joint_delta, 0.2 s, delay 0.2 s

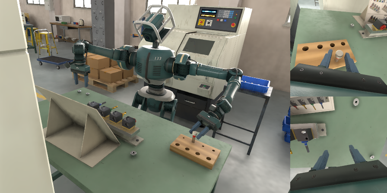R joints 115 61 -104 103 -77 96 41, 439 -313 182, 0 -1 -100, 0 -100 1, 66. L joints 85 93 -101 102 -46 30 -59, 478 418 80, 67 -47 -57, -58 -82 0, 40. Torso joints 362. Base. Camera 1327 496 631, -84 -35 -41, -41 91 6

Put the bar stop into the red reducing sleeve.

L499499501500498499502460 B500500500
